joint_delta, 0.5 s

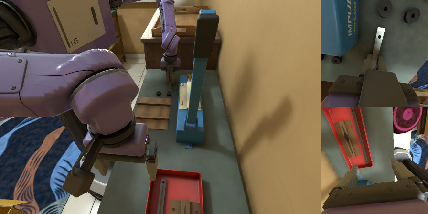R joints 126 64 48 107 -51 -92 -43, 482 -328 196, 0 0 -100, -96 -29 0, 94. L joints 97 71 47 128 -93 -71 9, 344 272 14, 0 0 -100, -96 -29 0, 18. Torso joints 769. Base. Camera 624 -451 524, -32 67 -67, 91 40 -4

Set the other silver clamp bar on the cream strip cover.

R500501500501500500500500 L520514502515521478503491 B500500500
